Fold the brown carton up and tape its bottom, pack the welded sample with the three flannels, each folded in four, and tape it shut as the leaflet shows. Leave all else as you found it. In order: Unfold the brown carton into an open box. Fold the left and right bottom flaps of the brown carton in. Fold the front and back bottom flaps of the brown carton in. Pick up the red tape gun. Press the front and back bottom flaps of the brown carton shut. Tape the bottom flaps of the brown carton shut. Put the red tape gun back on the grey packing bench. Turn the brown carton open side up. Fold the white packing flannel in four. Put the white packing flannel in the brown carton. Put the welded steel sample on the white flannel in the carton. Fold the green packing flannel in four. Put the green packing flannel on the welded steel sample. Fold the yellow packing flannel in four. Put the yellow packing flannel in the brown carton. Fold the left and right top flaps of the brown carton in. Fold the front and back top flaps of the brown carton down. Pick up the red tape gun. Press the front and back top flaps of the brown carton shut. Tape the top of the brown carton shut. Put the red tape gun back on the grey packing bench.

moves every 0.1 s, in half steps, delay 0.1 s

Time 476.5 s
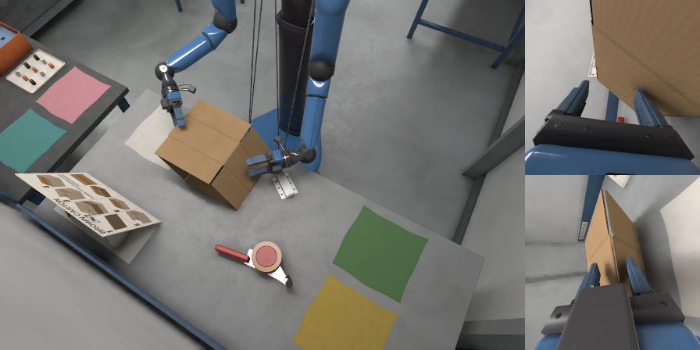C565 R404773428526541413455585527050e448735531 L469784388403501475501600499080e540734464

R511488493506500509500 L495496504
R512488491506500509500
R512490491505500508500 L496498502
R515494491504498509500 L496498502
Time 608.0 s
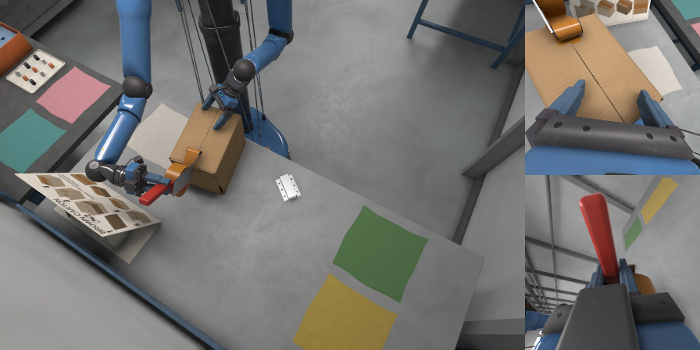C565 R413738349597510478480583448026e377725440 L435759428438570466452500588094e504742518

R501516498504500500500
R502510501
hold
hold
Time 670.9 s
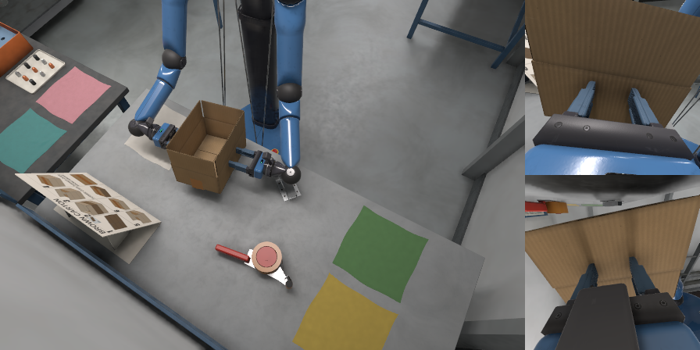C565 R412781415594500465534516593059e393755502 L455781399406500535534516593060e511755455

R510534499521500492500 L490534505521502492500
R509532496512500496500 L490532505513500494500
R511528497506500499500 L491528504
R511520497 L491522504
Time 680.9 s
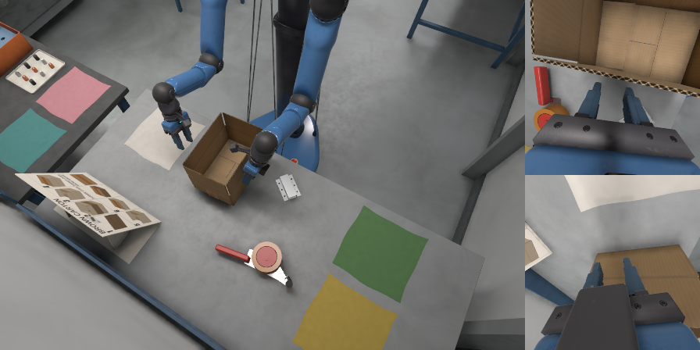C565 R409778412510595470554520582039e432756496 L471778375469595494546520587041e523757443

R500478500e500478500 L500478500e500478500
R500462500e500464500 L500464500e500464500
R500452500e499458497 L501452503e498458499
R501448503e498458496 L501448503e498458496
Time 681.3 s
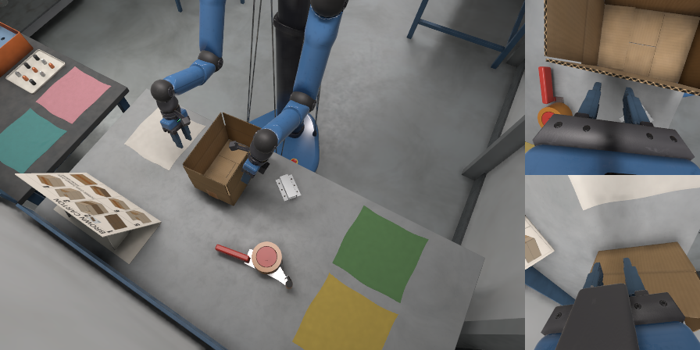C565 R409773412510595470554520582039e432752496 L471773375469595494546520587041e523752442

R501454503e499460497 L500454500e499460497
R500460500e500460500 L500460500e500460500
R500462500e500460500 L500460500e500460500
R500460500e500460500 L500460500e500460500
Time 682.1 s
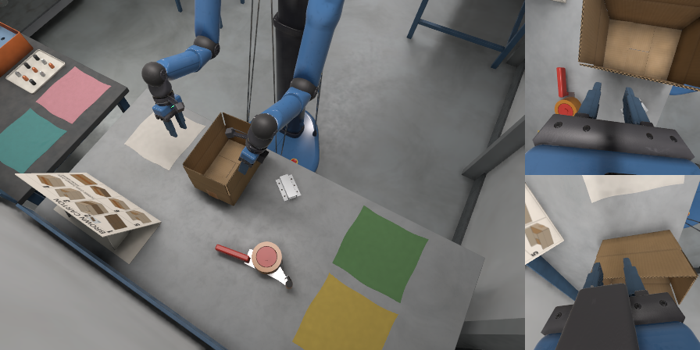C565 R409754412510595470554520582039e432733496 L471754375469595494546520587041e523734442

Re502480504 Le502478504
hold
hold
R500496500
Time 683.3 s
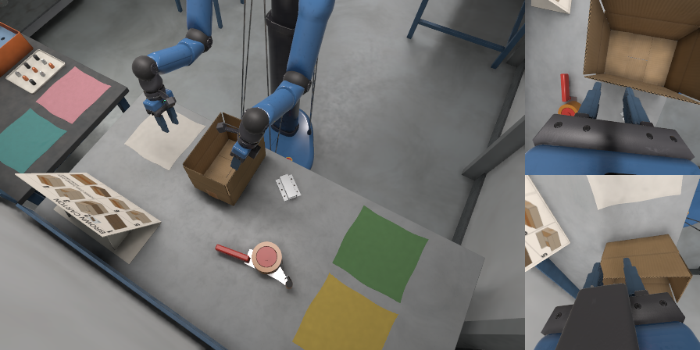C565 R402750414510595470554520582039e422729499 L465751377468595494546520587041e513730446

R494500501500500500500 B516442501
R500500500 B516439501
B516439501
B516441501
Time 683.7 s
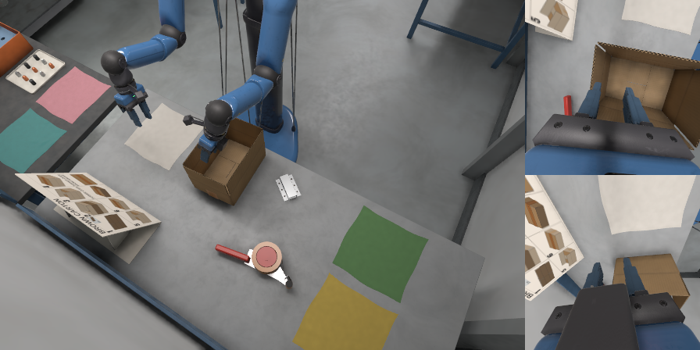C565 R373751422510595470554520582039e396729506 L435751386469595494546520587041e487730453

B515445501
B513451501
B511459501
B509469501
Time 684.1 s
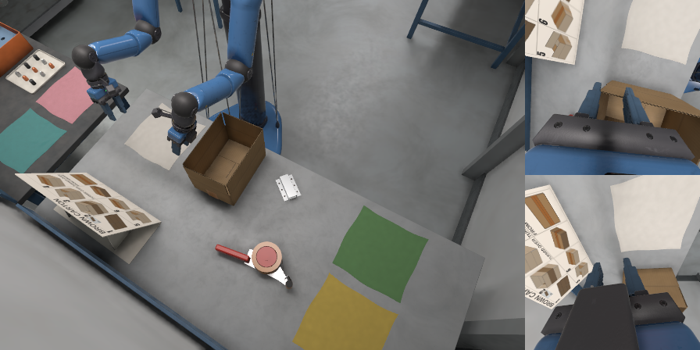C565 R348751430510595470554520582039e372729513 L411751393469595494545520587041e463730460

B505480501
B502491500
hold
hold
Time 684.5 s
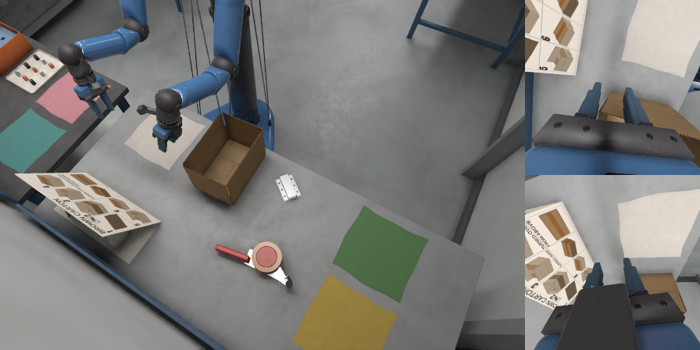C565 R339751432511595470554520582039e362729516 L401751396469595494545520587041e453730463

hold
hold
hold
hold
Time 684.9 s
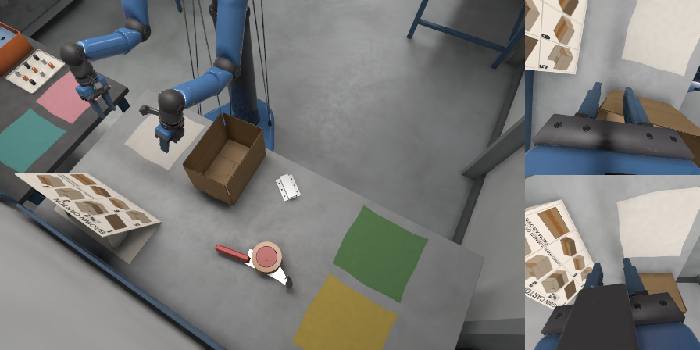C565 R340751432510595470553520582039e363729516 L403751395469595494545520587041e454730463

hold
hold
hold
R502510501 L498510503
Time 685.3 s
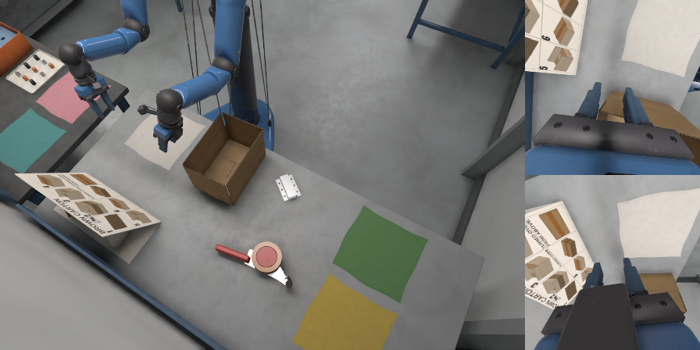C565 R339751432510595470554520582039e362729516 L402751396469595494545520587041e453730463

R498522503503500499500 L490520508501500498500
R496534507506500499500 L482532514503502495500
R496544507506498499500 L476542516506502494500
R497556508508498498500 L472552518506502494500
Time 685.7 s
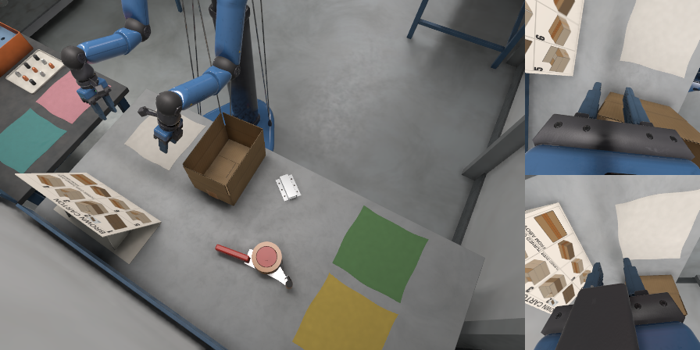C565 R339755433511595472554518582039e363729517 L400755397471595495546518587041e453730465

R498562511508498498500 L473560521504502493500
R498564511508498498500 L472562523504502493500
R498564511510500499500 L471560524506502494500
R498564511510500499500 L469560523506502494500
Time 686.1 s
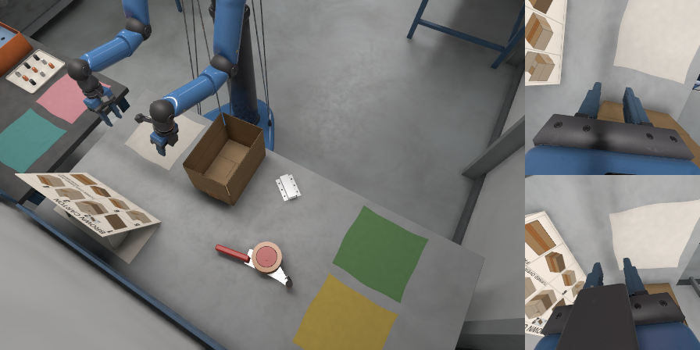C565 R339769435513597479552512584039e363730518 L394768402476597500548512587041e451730467

R498564511508498498500 L469562523506502494500
R496564510508498498500 L469562523506502494500
R496564510507498500500 L470560522504502493500
R498564511507500500500 L472560523504502493500
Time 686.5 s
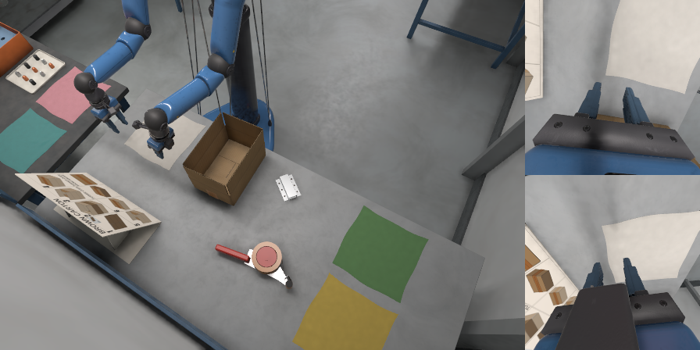C565 R338784437514598486552505585039e363729518 L387782407481598505550505587041e448729467

R499564509507500500500 L476562520505502496500
R498562503 L483566513
R499560502 L490568508501500498500
R501556503500500500500 L496562502
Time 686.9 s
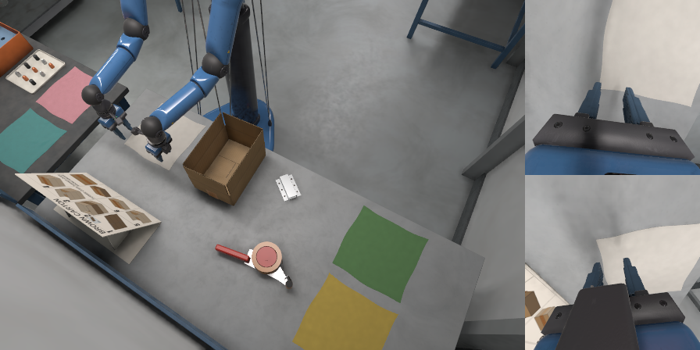C565 R338798438515598491551500586039e362728516 L382797411484598509551500586041e444728465

R500550500 L500554500
R500536500500500500500 L502540501
R500524500 L500526500
L500514500
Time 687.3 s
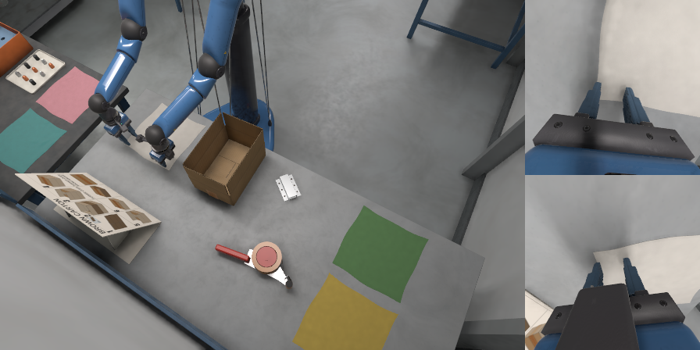C565 R338809439515598491551500586039e360727513 L381809411485598509551500586041e441726462

R500502500
hold
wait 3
L500500500
L498500499
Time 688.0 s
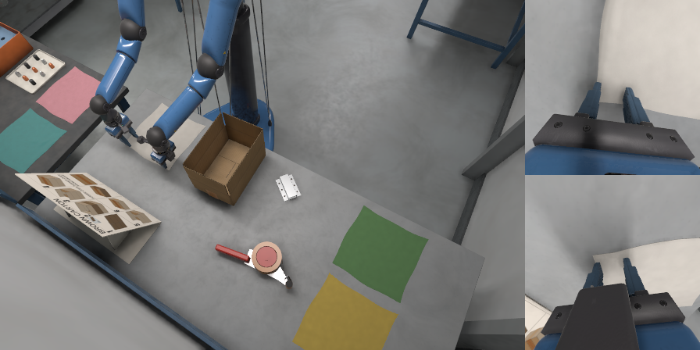C565 R338811438515598491551500586039e360727513 L381811411485598509551500586041e440725462

hold
hold
hold
R500502500 L500500500
R500504500 L500504500
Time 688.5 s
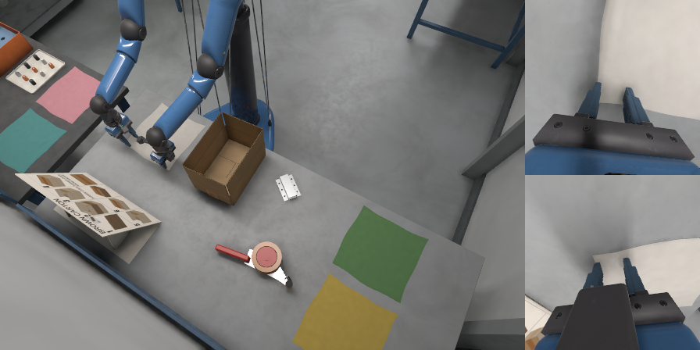C565 R338811439515598491551500586039e360727513 L381811411485598509551500586041e440725461

R500504500 L499504502
R500504500 L499504502
L500506500500500500497
R500506500
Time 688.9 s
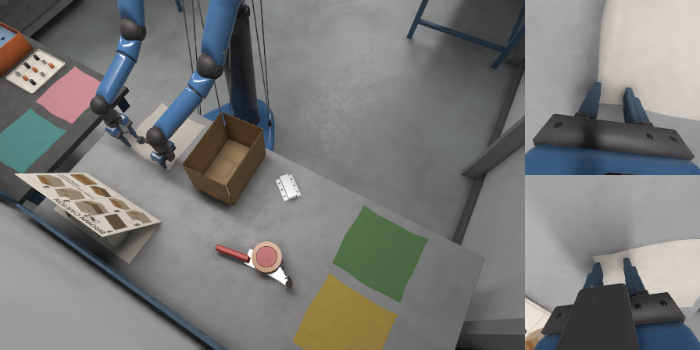C565 R338812439515599491551500586039e360726512 L381812411485598509551500586041e440725461

R500506500500500500493 L500506500500500500490
L500506500500500500490
L500506500500500500504
R500506500500500500504
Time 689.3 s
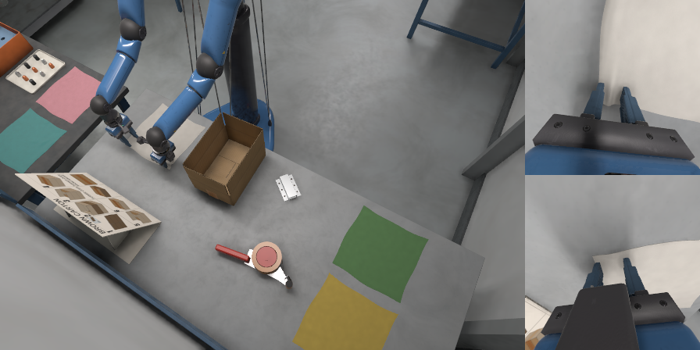C565 R338812439515599491551500586039e360726512 L381812411485598509551500586031e439725461

hold
hold
R500506500500500500496 L501506503502500501492
hold
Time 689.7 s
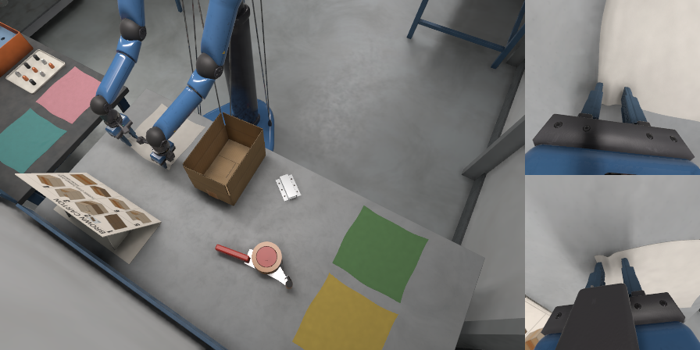C565 R338812438514599491551500586033e360726512 L380812411485598509551500586035e439725461

hold
hold
L502506501500500500503
hold
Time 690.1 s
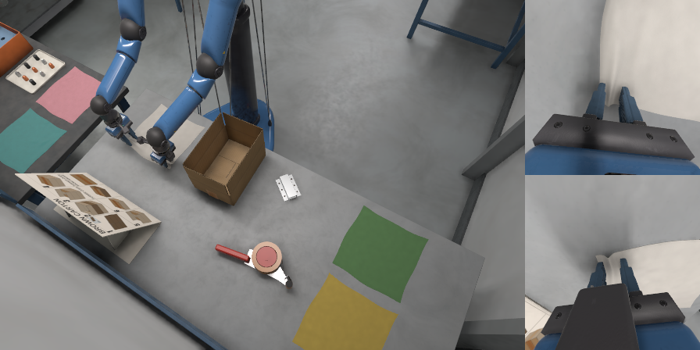C565 R338812438514599491551500586029e360726512 L380812411484598509551500586027e439725461

R500506500500500500494 L500506500501500498497
hold
hold
L502508501
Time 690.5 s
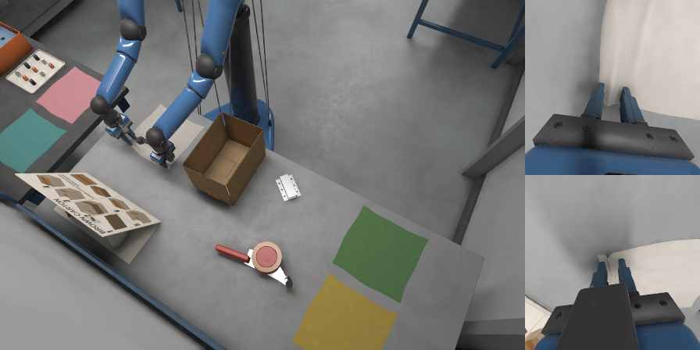C565 R338812438514599491551501586023e360726512 L380812411485598509551500586025e439724461

hold
L502506501
R500506500501500498496 L502506501500500500494
hold
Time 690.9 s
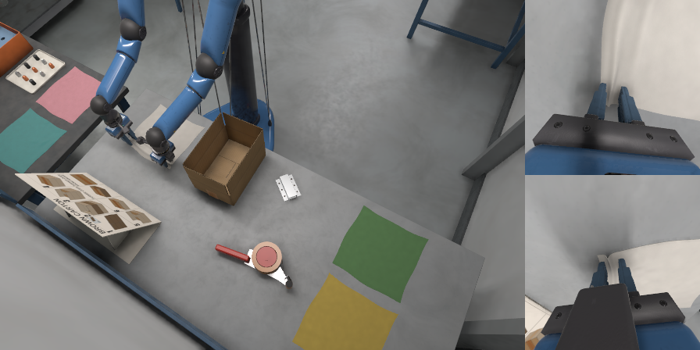C565 R338812438514599491551500586023e360726512 L380812411485598509551500586019e439724461

L501508503
R502506501
L502506501
hold
R502506501500500500494 L502508501500500500495
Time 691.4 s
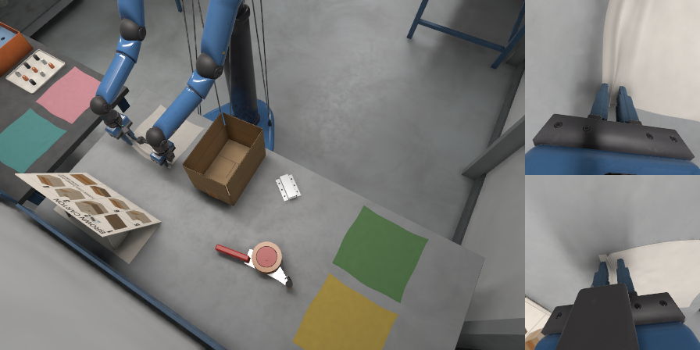C565 R338812438515599491551500586019e360726512 L380812411485599509551500586018e439725461

hold
hold
L502506501
hold
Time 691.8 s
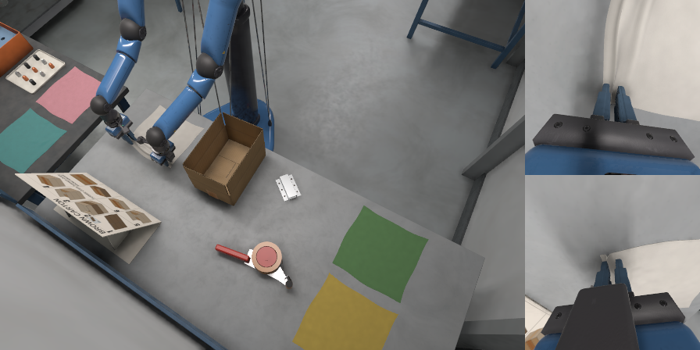C565 R338812438514599491551501586013e360726512 L380812411485599508551501586014e439725461

hold
R502508501501500498496 L502508501502500501496
hold
R501506503 L502506501
hold
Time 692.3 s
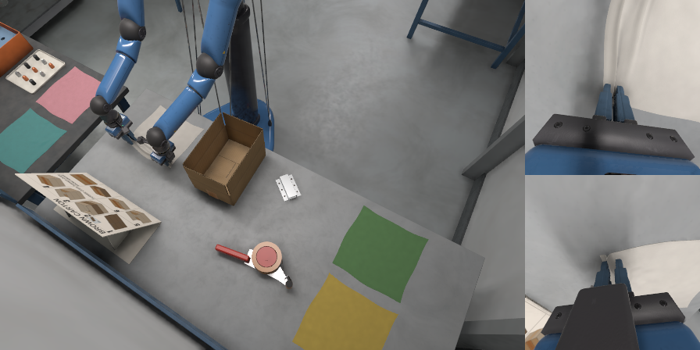C565 R338812438515599491551500586013e360726511 L380812411484598509551501586010e439725461

R500506500500500500500
R500508500
R502508501500500500495 L502508501501500498495
R502506501 L500508500501500498495
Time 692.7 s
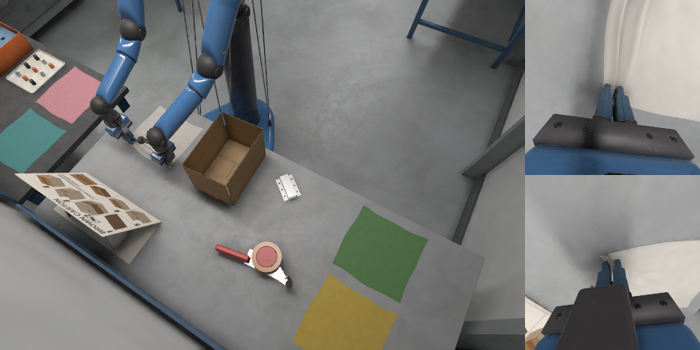C565 R338812438515599491551500586009e360726512 L380812411484598509551500586010e440725461

L502506501500500500495
hold
hold
R502508501501500498490 L501508503
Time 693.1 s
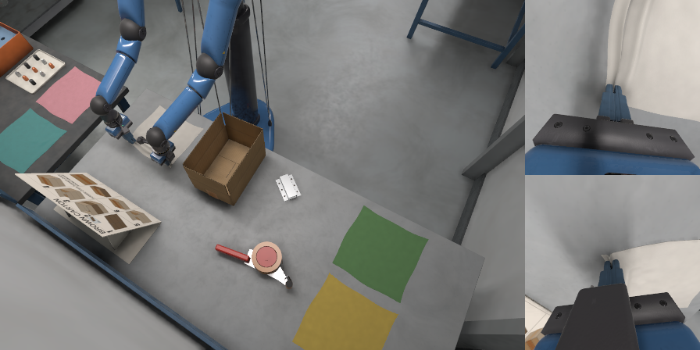C565 R338812438514599491551501586003e360726512 L380812411485598508551501586003e440725461

hold
R501506503
L502506501
hold
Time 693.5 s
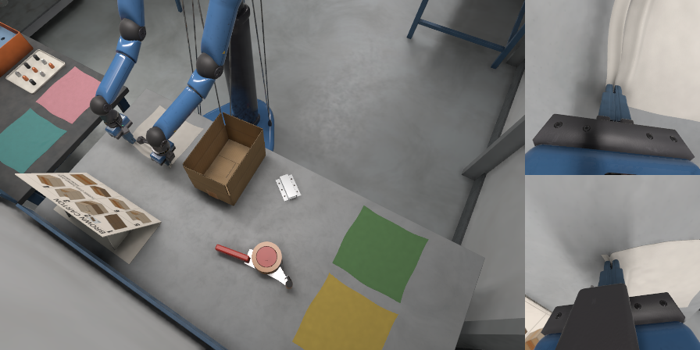C565 R338812438515598491551500586002e360726512 L380812411485598508551501586003e439725461

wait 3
L502508501
R502508501
hold
L502506501
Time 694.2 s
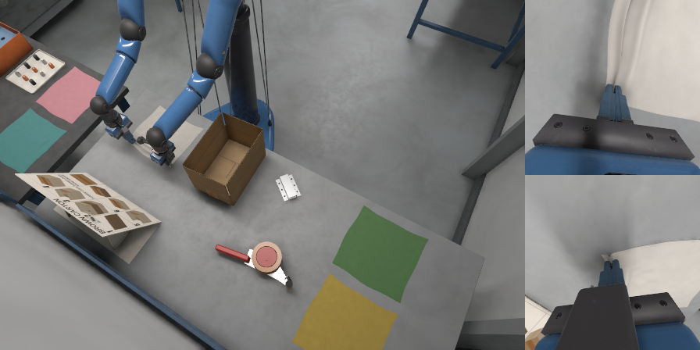C565 R338812438515598491551500586002e360726512 L380812411485598508551501586003e439725461

R501506503
hold
hold
hold
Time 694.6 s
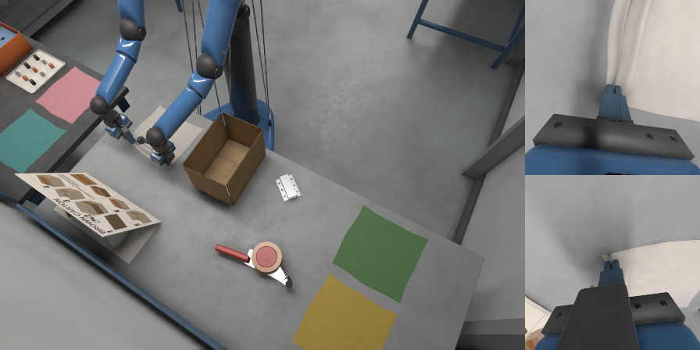C565 R338812438515598491551500586002e360726512 L380812411485598509551501586003e439725461

R502508501 L502508501
hold
R501506503 L502506501
hold
hold
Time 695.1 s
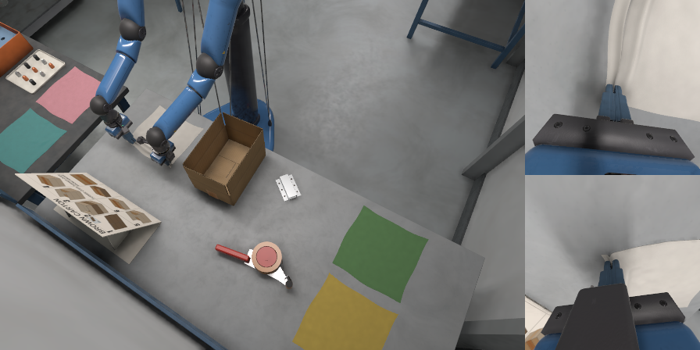C565 R338812438515598491551500586002e360726512 L380812411485598509551501586003e439725461

hold
R502508501 L502508501
hold
R502506501 L502506501
hold
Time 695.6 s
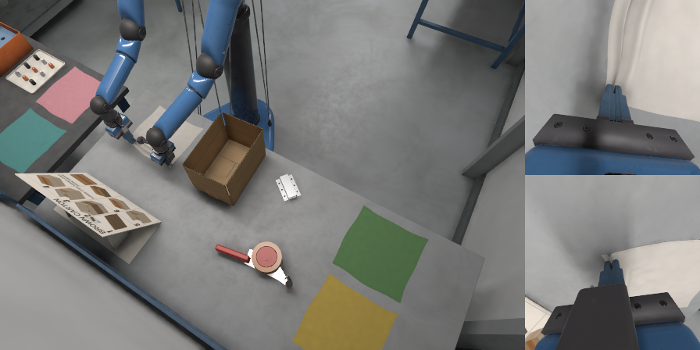C565 R338812438515598491551500586002e360726512 L380812411485598508551501586003e439725461

hold
L501508503
hold
L503506502
hold
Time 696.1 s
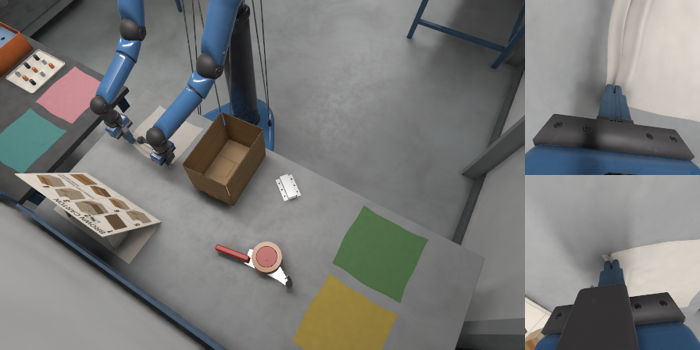C565 R338812438515598491551500586002e360726512 L380812411485598508551501586003e439725461

R502508501
L502508501
R501506503
hold
L502506501
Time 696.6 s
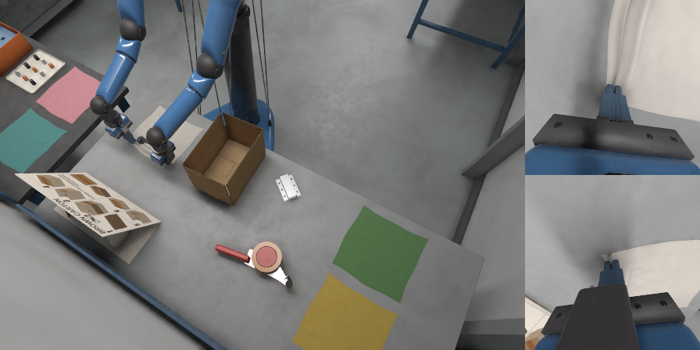C565 R338812438515598491551500586002e360726512 L380812411484598508551501586003e439725461

hold
R502508501
hold
hold
R500506500 L502508501
hold
hold
L502506501
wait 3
R502502504 L502502504
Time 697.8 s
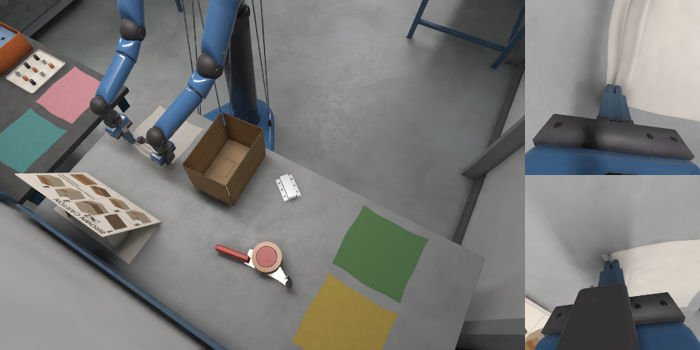C565 R338812438515598491551500586002e360726511 L380812411485598509551501586003e440725461

R503494507499500502500 L504494505
R505484508 L505484508
R508476510497500501500 L507474511497500501500
R509468512496500502500 L509468515496500502500
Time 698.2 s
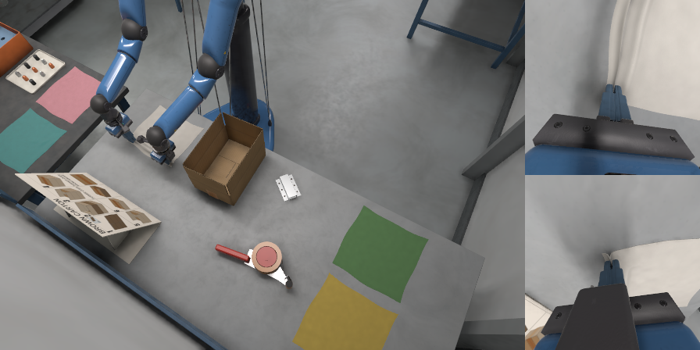C565 R338810439514599491551501586002e361728514 L381810412485598509551500586003e441726463

R509464515496500502500 L509464515496500502500
R511466516496500502500 L511466516496498502500
R513470517494500501500 L512470519494498501500
R513472520493502503500 L512472519493500503500
